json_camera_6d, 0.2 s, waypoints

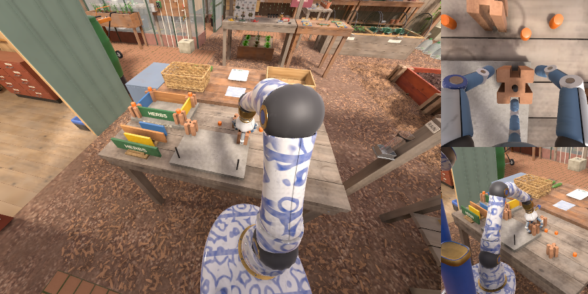R 123 -74 784, 7 37 93, 74 60 -30, 81, tips 0 -47 146, 41 24 146, -44 26 146. Base. Camera 642, 0 -64 -77
{"arm": {"position": [0.123, -0.074, 0.784], "rotation": [0.670, -0.706, 0.229, 0.739, 0.604, -0.298], "gripper": 0.081, "thumb": [0.000, -0.047, 0.146], "index": [0.041, 0.024, 0.146], "middle": [-0.044, 0.026, 0.146]}, "base": [0.000, 0.000, 0.000]}

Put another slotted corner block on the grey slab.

{"arm": {"position": [0.123, -0.074, 0.784], "rotation": [0.670, -0.706, 0.229, 0.739, 0.604, -0.298], "gripper": 0.077, "thumb": [0.000, -0.046, 0.146], "index": [0.040, 0.023, 0.146], "middle": [-0.040, 0.023, 0.146]}, "base": [0.000, 0.000, 0.000]}
